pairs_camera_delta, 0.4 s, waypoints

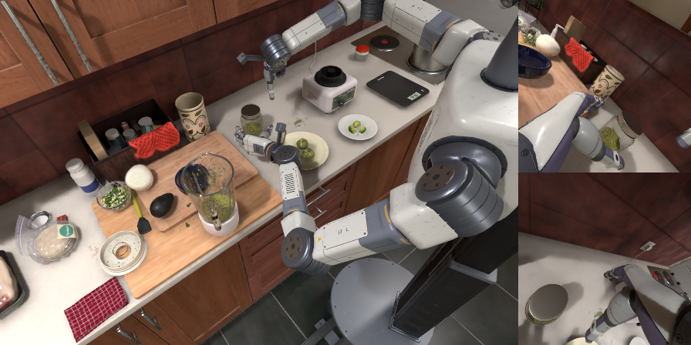R 43 -308 1137, 6 64 77, -3 -77 64, 96, tips 15 -12 123, 24 105 124, 6 107 125, -10 40 66, -22 39 60. L -17 -155 1126, -1 -57 82, 100 -6 -3, 96, tips 15 12 123, 21 -106 124, 4 -106 125, -13 -107 122, -28 -104 102. Base. Camera 882, -7 -64 -77

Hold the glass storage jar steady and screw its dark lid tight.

R: position x=+71 y=-35 z=+7 rotation rx=-0.2 ry=+0.3 rz=-0.2 grip=-1 thumb thumb_x=+0 thumb_y=+0 thumb_z=+0 index index_x=+0 index_y=+0 index_z=+0 middle middle_x=+0 middle_y=+0 middle_z=+0 little little_x=+0 little_y=+0 little_z=+0 | L: position x=+33 y=-25 z=-70 rotation rx=+0.2 ry=+0.1 rz=+0.2 thumb thumb_x=+0 thumb_y=+0 thumb_z=+0 index index_x=+0 index_y=+0 index_z=+0 middle middle_x=+0 middle_y=-1 middle_z=+0 ring ring_x=+0 ring_y=+0 ring_z=+0 little little_x=-1 little_y=+0 little_z=+0 | base forward=+0 left=+0 turn_left=+0.0
